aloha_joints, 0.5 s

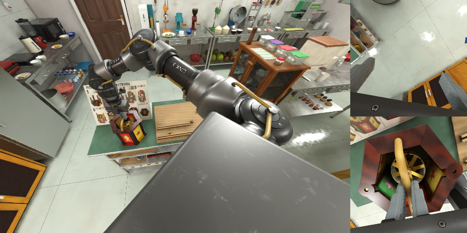R joints 98 14 -123 72 -63 17 18, 616 -188 201, -1 0 -100, -75 -67 1, 11. L joints -31 140 38 100 -76 39 134, 483 409 498, 0 0 -100, 0 100 0, 110. Torso joints 918. Base. Head -49 51. Camera 100 -58 748, 41 -48 -78, -76 -65 0
[-0.540, 2.442, 0.657, 1.743, -1.334, 0.688, 2.342, 1.00, 1.709, 0.238, -2.145, 1.249, -1.095, 0.299, 0.314, 0.10, 0.918, 0.000, 0.000, 0.000, -0.863, 0.892]

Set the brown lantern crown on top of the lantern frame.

[-0.539, 2.442, 0.657, 1.744, -1.334, 0.688, 2.343, 1.00, 1.685, 0.236, -2.148, 1.238, -1.081, 0.284, 0.310, 0.00, 0.918, 0.000, 0.000, 0.000, -0.862, 0.891]
